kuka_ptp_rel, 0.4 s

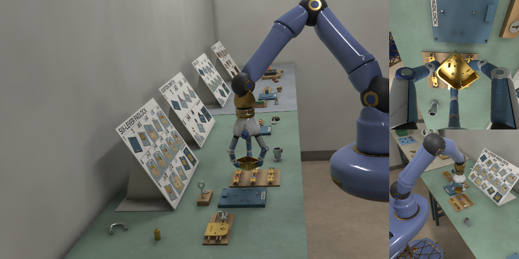R joints -120 -35 -128 116 -38 48 64, 447 -127 86, 0 0 -100, 65 -76 0, 64, tips 0 -40 146, 36 20 146, -34 20 146. Torso joints 559. Base. Camera 857 1297 617, -16 -95 -27, -98 20 -10

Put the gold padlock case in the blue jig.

PTP_REL {A1 -11.55, A2 -2.58, A3 1.00, A4 -1.14, A5 -3.32, A6 0.61, A7 42.93}
GRIP(49.2)
SET_index({index_x -1.3, index_y 0.6, index_z -0.5})
